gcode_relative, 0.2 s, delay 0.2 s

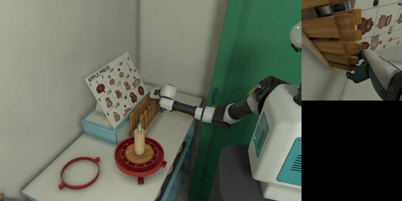R 496 -645 959, -13 -70 -71, 98 -18 0, 25, tips 15 27 124, 24 67 125, 6 66 126, -10 40 66, -21 39 59. Base. Camera 282 537 1727, 18 -82 -55, -97 -24 3

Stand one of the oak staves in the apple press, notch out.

G91 G1 X0.0 Y0.0 Z0.0 A0.0 B0.0 C0.0 S11.7
M100 (thumb) 0.1 2.6 0.0
M100 (index) 0.0 -3.7 0.0
M100 (middle) 0.0 -3.6 0.1
